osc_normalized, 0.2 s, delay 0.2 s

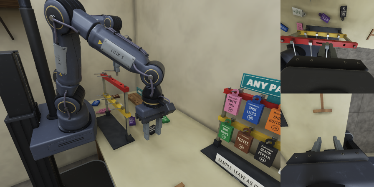R 292 -510 224, 0 0 -100, -100 -5 0, 40. L 312 -130 383, 0 0 -100, 6 -100 0, 13. Base. Camera 49 -870 559, 44 81 -38, 87 -49 -2

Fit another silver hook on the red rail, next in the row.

[0.000, 0.000, 0.000, 0.000, 0.000, 0.000, 0.27, -0.005, -0.001, -0.006, 0.000, 0.000, 0.000, 1.00, 0.000, 0.000, 0.000]
